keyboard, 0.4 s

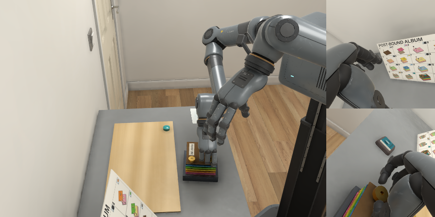R 152 917 951, 1 100 0, -5 0 -100, 17, tips 17 24 108, 26 69 109, 6 44 74, -13 40 66. L 139 491 636, 0 100 0, 79 0 61, 96, tips 17 13 122, 29 -106 123, 6 -107 125, -18 -107 121. Base. Camera 1858, -2 58 82, 100 3 0

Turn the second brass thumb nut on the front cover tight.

R> f1 s2 q37 x1
